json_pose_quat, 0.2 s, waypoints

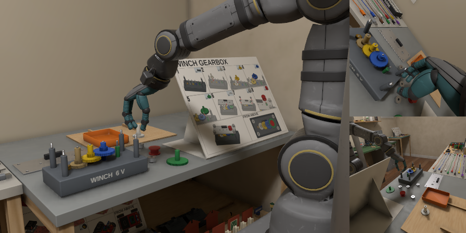R 458 79 113, -1 -1 -100, 99 16 -1, 21, tips 12 22 104, 20 57 105, 5 56 105. Base. Camera -160 508 290, 73 -65 -20, -67 -75 -1
{"arm": {"position": [0.458, 0.079, 0.113], "rotation": [0.001, 0.647, 0.762, -0.005], "gripper": 0.021, "thumb": [0.012, 0.022, 0.104], "index": [0.020, 0.057, 0.105], "middle": [0.005, 0.056, 0.105]}, "base": [0.000, 0.000, 0.000]}

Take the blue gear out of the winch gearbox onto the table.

{"arm": {"position": [0.474, 0.139, 0.113], "rotation": [0.001, 0.699, 0.716, -0.001]}}
